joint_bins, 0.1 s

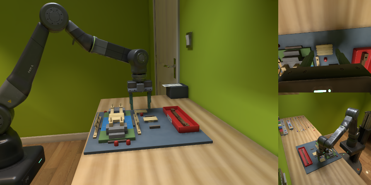R joints -19 42 68 0 71 -71, 622 128 893, 0 0 -100, 100 0 0, 69. Torso joints 348. Base. Camera 529 -765 1148, 10 97 -21, 99 -11 -4

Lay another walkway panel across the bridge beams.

128 129 129 128 126 128 160 128 128 128 128
